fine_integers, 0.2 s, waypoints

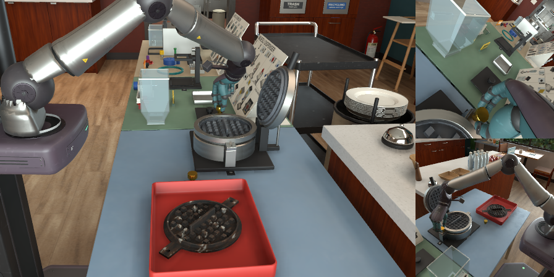R 537 361 110, -1 0 -100, -33 94 0, 20, tips 15 30 124, 24 65 125, 6 64 125, -10 40 59, -21 40 54. Base. Camera 468 -865 581, 2 90 -44, 100 -1 2
53722,36108,11025,5314,-30886,15,2004,1470,2959,12422,2405,6506,12515,572,6422,12476,-978,4025,5907,-2130,3950,5356,0,0,0

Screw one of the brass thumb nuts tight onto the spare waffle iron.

53709,36127,11035,-3559,-31173,23,526,1676,4290,12012,2295,5994,12416,585,5976,12273,-983,4081,5732,-2128,4046,5191,8,5,2
